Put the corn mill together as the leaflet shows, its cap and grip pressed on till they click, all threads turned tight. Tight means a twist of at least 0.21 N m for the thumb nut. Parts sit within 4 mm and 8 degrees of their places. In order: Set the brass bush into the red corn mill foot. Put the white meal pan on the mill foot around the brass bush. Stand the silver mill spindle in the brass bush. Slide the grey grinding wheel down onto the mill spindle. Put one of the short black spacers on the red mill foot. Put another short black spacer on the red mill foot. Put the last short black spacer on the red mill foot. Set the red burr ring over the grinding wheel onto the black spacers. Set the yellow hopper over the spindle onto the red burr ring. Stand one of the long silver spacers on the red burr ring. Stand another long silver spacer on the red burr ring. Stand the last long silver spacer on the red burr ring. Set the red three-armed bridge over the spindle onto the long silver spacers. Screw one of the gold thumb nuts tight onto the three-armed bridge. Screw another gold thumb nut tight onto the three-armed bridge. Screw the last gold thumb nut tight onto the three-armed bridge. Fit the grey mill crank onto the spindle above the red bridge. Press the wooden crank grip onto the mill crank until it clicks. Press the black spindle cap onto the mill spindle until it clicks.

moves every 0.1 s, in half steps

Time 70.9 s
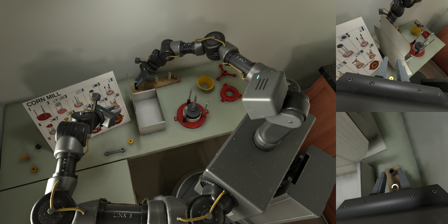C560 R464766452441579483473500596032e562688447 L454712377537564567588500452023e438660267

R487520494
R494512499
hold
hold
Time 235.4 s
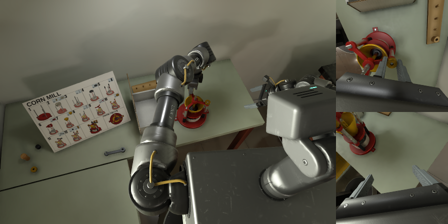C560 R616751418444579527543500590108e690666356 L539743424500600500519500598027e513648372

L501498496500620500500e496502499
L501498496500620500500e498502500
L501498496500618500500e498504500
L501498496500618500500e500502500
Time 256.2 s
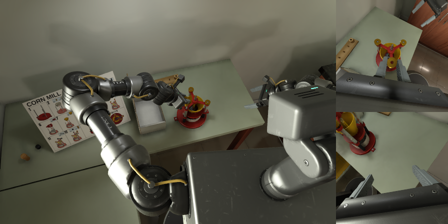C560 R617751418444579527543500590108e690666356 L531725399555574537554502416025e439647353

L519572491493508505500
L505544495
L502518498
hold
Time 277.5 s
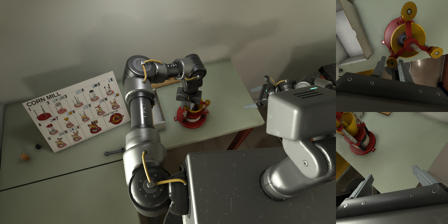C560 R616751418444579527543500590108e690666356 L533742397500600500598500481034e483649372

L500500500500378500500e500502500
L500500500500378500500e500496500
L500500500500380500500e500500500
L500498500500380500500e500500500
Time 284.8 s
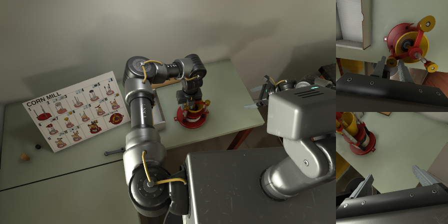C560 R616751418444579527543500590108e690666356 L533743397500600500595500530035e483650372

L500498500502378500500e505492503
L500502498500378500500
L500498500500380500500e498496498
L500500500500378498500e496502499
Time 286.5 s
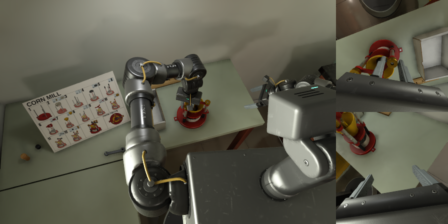C560 R616751418444579527543500590108e690666356 L533743397500600500404500527035e483651372

L500498500500500500481
hold
hold
L500500500
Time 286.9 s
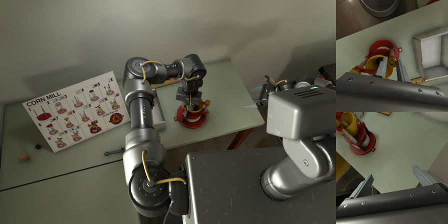C560 R616751418444579527543500590108e690666356 L533742397500600500404500527025e483651372

hold
hold
L500500500500524500500
L500500500500568500500
L500500500500604500500e507474503
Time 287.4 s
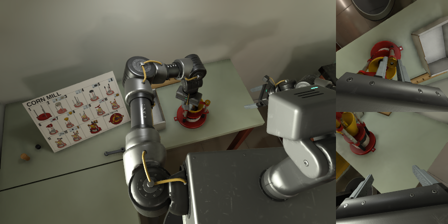C560 R616751418444579527543500590108e690666356 L533742397500600500410500543025e483650372

L502500500500620500500
L502500500500620500500
L502500500500622500500
L502500500500622500500e513468504
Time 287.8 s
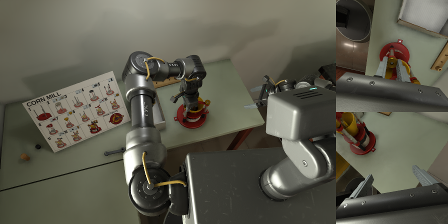C560 R616751418444579527543500590108e690666356 L533742397500600500476500597025e485645373

L502500500500622500500
L502500500500622500500
L502500500500622502500
L502500500500622502500e520466501
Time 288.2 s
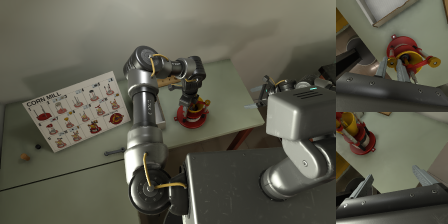C560 R616751418444579527543500590108e690666356 L533742397500600500554500584025e487639373

L502500498500622502500
L502500498500622500500e512482500
L502500498500622500500e502492500
L502500498500620500500e498500500
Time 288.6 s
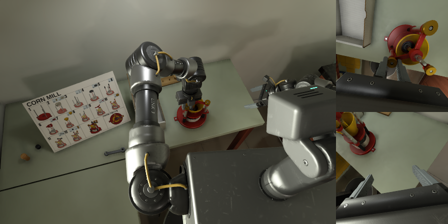C560 R616751418444579527543500590108e690666356 L533742397500600500598500519025e490635373

L502500498500620500500e498504500
L502500498500620500500
L500500498500622500500e500502500
L500500498500624502500
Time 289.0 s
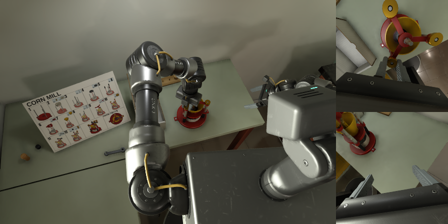C560 R616751418444579527543500590108e690666356 L533743397500600500588500452025e490634373

L500500498500624502500e498504500
L500500498500622502500e498502500
L500500498500620500500e500502500
L500500498500622500500e500502500
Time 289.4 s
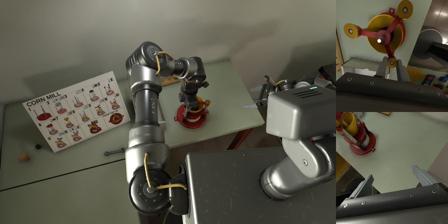C560 R616751418444579527543500590108e690666356 L533743397500600500526500403025e490635373

L500500498500622500500e500498500
L500500500500620500500e498504500
L500500500502622500500
L500500500502598500500
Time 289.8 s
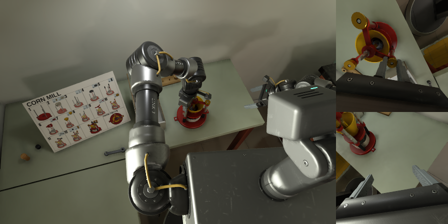C560 R616751418444579527543500590108e690666356 L533743397500600500448500415025e491634373

L500500500502556500500
hold
hold
hold
L500500500502500500510
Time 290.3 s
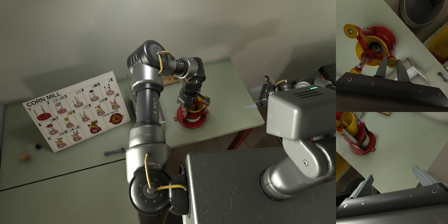C560 R616751418444579527543500590108e690666356 L533743397500600500429500430025e492633373

hold
hold
hold
L500500500500474500500
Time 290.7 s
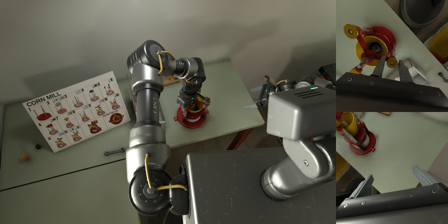C560 R616751418444579527543500590108e690666356 L533743397500600500429501429035e492633373

L500500500500432500500
L500500500500396500500
L498500500500382500500
L498500500500380500500
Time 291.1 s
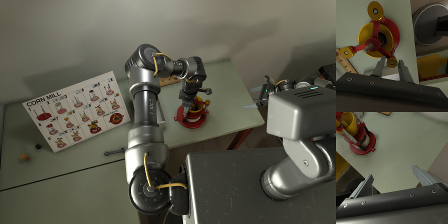C560 R616751418444579527543500590108e690666356 L533743397500600500478500402035e489637373

L500500498500380500500
L502500498500380500500
L500500498500378500500
L498500500500380500500
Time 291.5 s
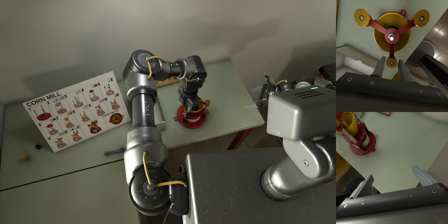C560 R617751418444579527543500590108e690666356 L533743397500600500563500422035e486643373

L500500500500380500500
L500500500500378500500
L500500500500376500500
L500500500502378500500e496514499
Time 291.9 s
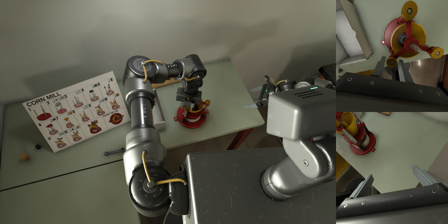C560 R616751418444579527543500590108e690666356 L533743397500600500598500481035e483649372

L500500500502378500500e500500500
L500500500500378500500e498496498
L500500498500380500500e498500498
L500500498500380500500e498500498
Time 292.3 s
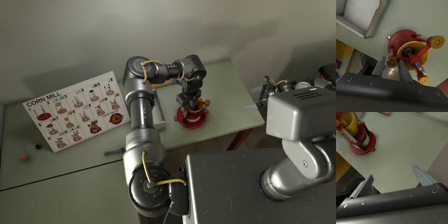C560 R616751418444579527543500590108e690666356 L533743397500600500576500565035e483650372

L500498500500380500500e502494500
L500500500500378498500e502496502
L500500500500380500500e502498500
L500500500500378500500e498502498
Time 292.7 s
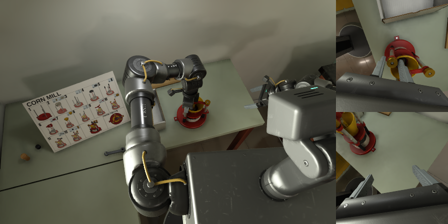C560 R616751418444579527543500590108e690666356 L533743397500600500506500600035e483649372

L500500500500378500500e498500498
L500500500500376500500e498502498
L500498500500378500500e502496500
L500498500500380500500e502496500
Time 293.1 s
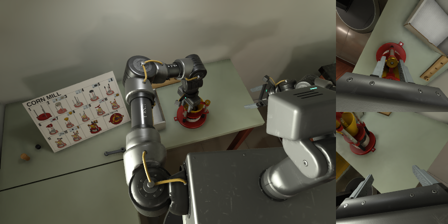C560 R616751418444579527543500590108e690666356 L533742397500600500432500573035e483649372

L500500498500378498500e498498500
L500502498500402500500
L500500500500446500500
L500500500500482500500
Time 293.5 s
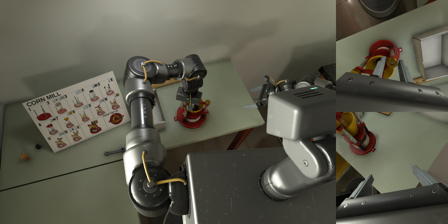C560 R616751418444579527543500590108e690666356 L533743397500600500404500527035e484650372

hold
hold
L500500500500500500481
hold
hold
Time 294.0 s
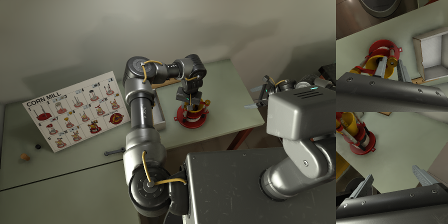C560 R616751418444579527543500590108e690666356 L533743397500600500404500527027e483650372

hold
L500500498500508500500
L500500498500546500500
L500500498500588500500e507476503
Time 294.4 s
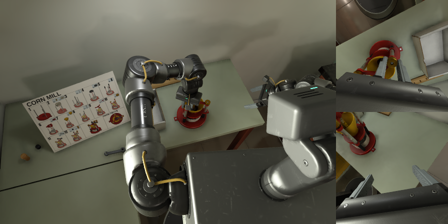C560 R616751418444579527543500590108e690666356 L533743397500600500407500536027e483649372

L502500498500616500500
L500500500500622500500
L500500500500620500500
L500500500500620500500e512470502
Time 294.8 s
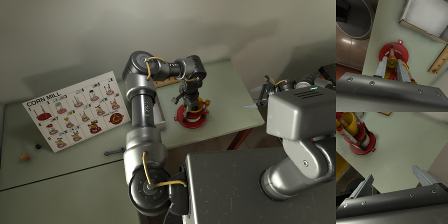C560 R616751418444579527543500590108e690666356 L533743397500600500467500595027e485644373

L500500500500622500500
L500500500500624502500
L500500500500622502500e516470502
L500500500500620502500
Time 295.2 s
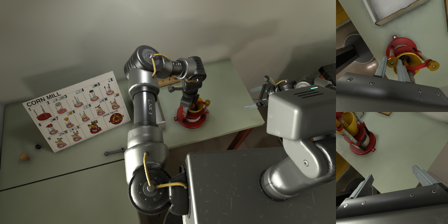C560 R616751418444579527543500590108e690666356 L533743397500600500537500593026e488639373

L500500500500622500500
L500500500500622500500e514482500
L500500500500624500500e504492499
L500500500500622500500e500498500
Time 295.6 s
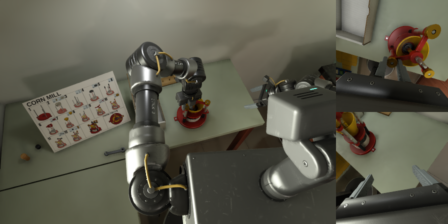C560 R616751418444579527543500590108e690666356 L533743397500600500596500528026e490635373

L500500500500620502500e496504501
L500500500500620502500
L502500500500620502500e500498500
L502500500500622502500e498500500
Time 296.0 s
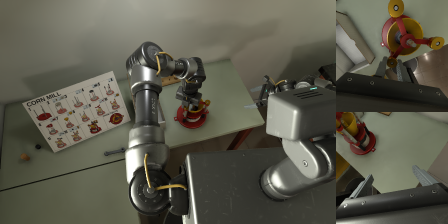C560 R616751418444579527543500590108e690666356 L533743397500600500587500451026e490635373

L502500500500622500500
L502500500500624500500e498500500
L502500500500624500500e498504500
L502500500500622500500e498504500
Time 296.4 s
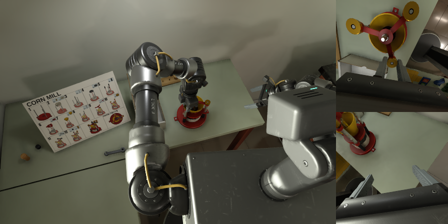C560 R616751418444579527543500590108e690666356 L533743397500600500526500403027e490635373

L502500500500624500500e500500500
L500500500500482500500e500500500
hold
hold
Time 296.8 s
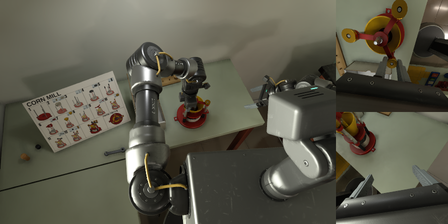C560 R617751418444579527543500590108e690666356 L533743397500600500521500402026e490635373

hold
hold
L498500500500500500510
hold
hold
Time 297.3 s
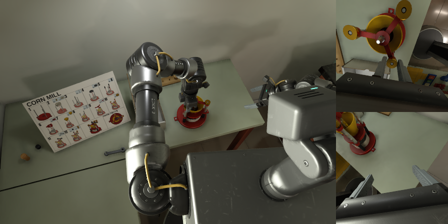C560 R617751418444579527543500590108e690666356 L533743397500600500524500403036e490635373

hold
L500494498
L497466496
L493436493500498500500
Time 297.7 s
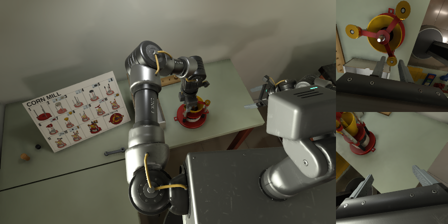C560 R616751418444579527543500590108e690666356 L533739397500600500524500403036e490634373

L479424483500496500500
L465430471500492500500
L447440457500488500500
L436446449500486500500
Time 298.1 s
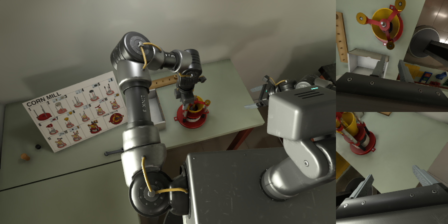C560 R617751418444579527543500590108e690666356 L525726391500600501529501404036e480623370

L424450441498484500500
L418454437498484500500
L413464434500482500500e410464455
L409474435500482500500
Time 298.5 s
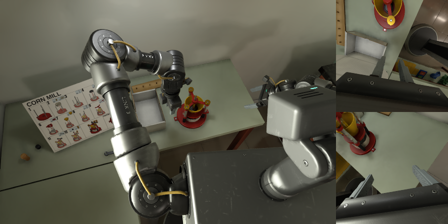C560 R616751418444579527543500590108e690666356 L509718379500600501540501408036e463615363

L405486435498482500500
L400498438498480500500
L401514446498480500500e400526442
L400524452500480500503e397550437
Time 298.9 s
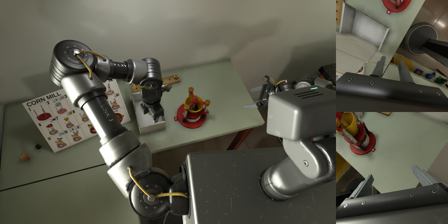C560 R616751418444579527543500590108e690666356 L491718368500600500551500414036e444615352

L399536459500482502500e401560434
L399544461500484502500e415558432
L402550466498484500500e420564427
L406550470498484500500e428560426
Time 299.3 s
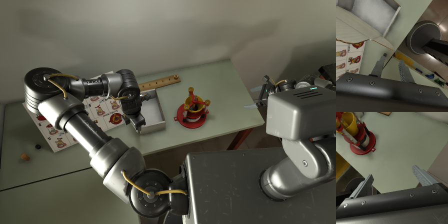C560 R616751418444579527543500590108e690666356 L474725362500600500560500420039e426627339

L409552471500484500500
L415554474500486502500
L430560478500488502500e461556443
L447566482500490500500e473556457
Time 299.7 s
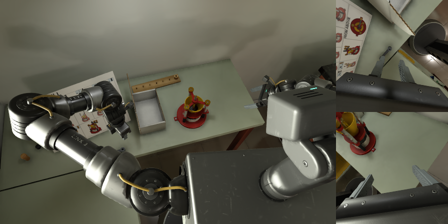C560 R616751418444579527543500590108e690666356 L456738357500600500568500426039e416637326

Re500502500 L464582487500492500500e487552478
L477596493
L488610498
L496614501e512574512
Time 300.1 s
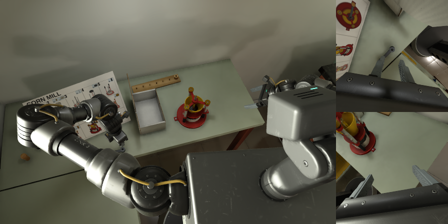C560 R616751418444579527543500590108e690666356 L452756355500600499570500428039e415647324

L500602500
L502584498
L502548500
hold
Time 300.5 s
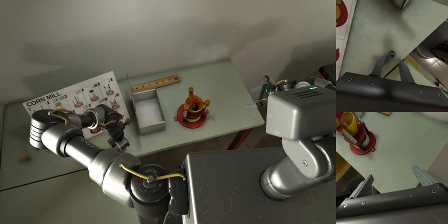C560 R616751418444579527543500590108e690666356 L452771355500600499570500428039e418659327

hold
hold
hold
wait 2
L500516500
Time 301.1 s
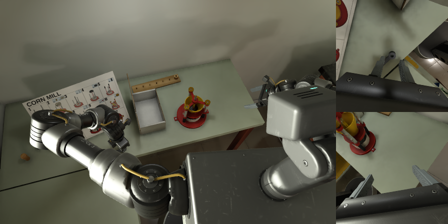C560 R616751418444579527543500590108e690666356 L452770355500600500570500428039e418659327

L500532500500498500500
L500540500
L500534500
L500528500
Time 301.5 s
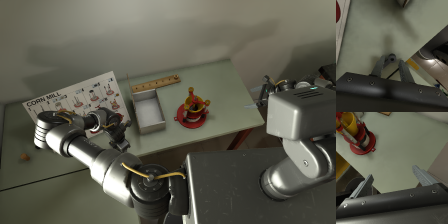C560 R616751418444579527543500590108e690666356 L452777355500600500570500429039e419663328

L502524500502500500500
L500516500
hold
hold
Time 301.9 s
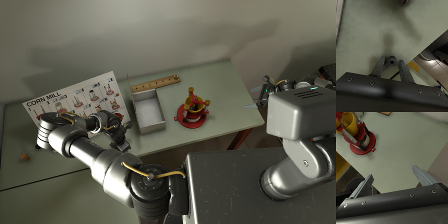C560 R616751418444579527543500590108e690666356 L452780355500600500570500429039e420665328

L500500500500500500473
hold
hold
hold
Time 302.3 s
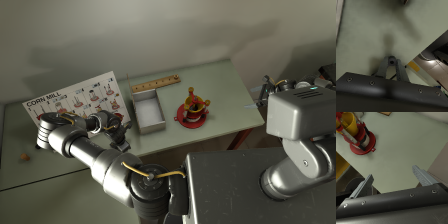C560 R616751418444579527543500590108e690666356 L452780355500600500570500429022e420665328

hold
hold
L500464500
L500426500
L500394502
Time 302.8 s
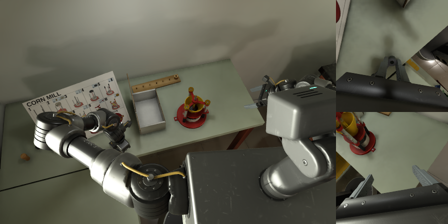C560 R616751418444579527543500590108e690666356 L452776355500600501570500429022e418661327

L502382498e477432479
L504378499498498500500e479428481
L507380503498494500500
L515388508498484500500
